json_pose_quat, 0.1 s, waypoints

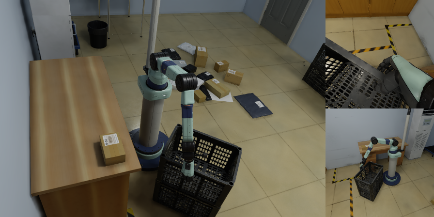R 657 55 528, -11 48 -87, 76 -53 -39, 41, tips 15 18 124, 21 72 125, 4 75 125, -12 75 122, -28 81 109. Camera 1413 -630 1925, -66 34 -67, 35 93 13
{"arm": {"position": [0.657, 0.055, 0.528], "rotation": [0.249, -0.872, -0.418, -0.057], "gripper": 0.041, "thumb": [0.015, 0.018, 0.124], "index": [0.021, 0.072, 0.125], "middle": [0.004, 0.075, 0.125], "ring": [-0.012, 0.075, 0.122], "little": [-0.028, 0.081, 0.109]}}

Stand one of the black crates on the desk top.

{"arm": {"position": [0.658, 0.056, 0.528], "rotation": [0.248, -0.873, -0.416, -0.060], "gripper": 0.036, "thumb": [0.015, 0.020, 0.124], "index": [0.021, 0.069, 0.125], "middle": [0.004, 0.072, 0.125], "ring": [-0.012, 0.072, 0.122], "little": [-0.028, 0.079, 0.109]}}
